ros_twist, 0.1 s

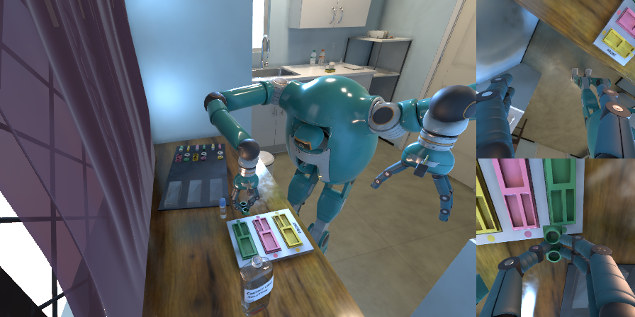R 494 -27 86, 10 -1 -100, 86 -51 9, 13, tips 0 -16 146, 12 13 146, -12 13 147. L 341 398 303, 0 0 -100, 0 -100 0, 126, tips 0 75 145, 12 -74 147, -12 -74 147. Base. Camera 935 433 689, -57 -63 -53, -73 68 -2

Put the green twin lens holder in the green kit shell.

right_twist: {linear: {x: 0.173, y: 0.198, z: -0.031}, angular: {x: -0.02, y: -0.03, z: 0.07}}
right_gripper: {position: 0.000}
right_thumb: {thumb_x: 0.000, thumb_y: 0.000, thumb_z: 0.000}
right_index: {index_x: 0.000, index_y: 0.000, index_z: 0.000}
right_middle: {middle_x: 0.000, middle_y: 0.000, middle_z: 0.000}
left_twist: {linear: {x: 0.000, y: 0.000, z: 0.000}, angular: {x: 0.00, y: 0.00, z: 0.00}}
left_gripper: {position: 0.126}
left_thumb: {thumb_x: 0.000, thumb_y: 0.000, thumb_z: 0.000}
left_index: {index_x: 0.000, index_y: 0.000, index_z: 0.000}
left_middle: {middle_x: 0.000, middle_y: 0.000, middle_z: 0.000}
cmd_vel: {linear: {x: 0.000, y: 0.000}, angular: {z: 0.00}}
